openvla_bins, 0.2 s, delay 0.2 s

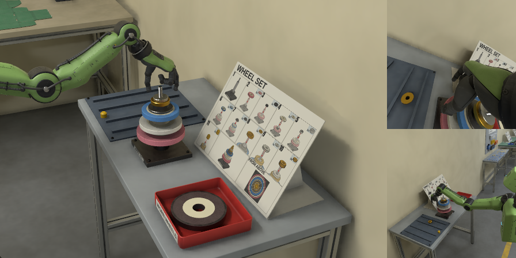R -99 -132 1737, -2 84 54, 99 -4 11, 48, tips 15 4 124, 15 90 126, 6 44 74, -10 40 66. Base. Camera 930, 2 -86 -50

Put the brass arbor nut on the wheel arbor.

118 139 162 125 112 117 126 128 128 128 128 128 128 128 128 128 128 128 128 128 128 128
